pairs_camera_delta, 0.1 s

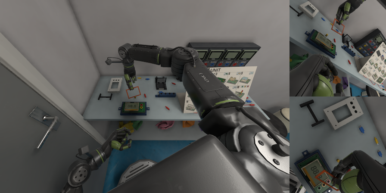R -87 -55 639, 27 94 19, -28 -11 95, 0, tips 15 39 124, 23 52 125, 7 52 125, -10 41 59, -22 40 54. L -59 194 467, 97 1 24, 20 56 -80, 10, tips 17 -29 106, 18 -65 108, 6 -43 74, -10 -40 66, -21 -39 60. Base. Head -25 49. Camera 597, 0 -65 -76

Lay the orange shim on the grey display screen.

R: position x=-20 y=+33 z=+2 rotation rx=-3.4 ry=-0.5 rz=-1.7 thumb thumb_x=+0 thumb_y=+5 thumb_z=-2 index index_x=+0 index_y=-2 index_z=-1 middle middle_x=-1 middle_y=-2 middle_z=-2 ring ring_x=+0 ring_y=+0 ring_z=+0 little little_x=+0 little_y=+0 little_z=+0 | L: position x=+0 y=+0 z=+0 grip=+1 thumb thumb_x=+0 thumb_y=+0 thumb_z=+0 index index_x=+0 index_y=+0 index_z=+0 middle middle_x=+0 middle_y=+0 middle_z=+0 ring ring_x=+0 ring_y=+0 ring_z=+0 little little_x=+0 little_y=+0 little_z=+0 | base forward=+0 left=+0 turn_left=+0.0 | head pan=+0.1 tilt=+0.0
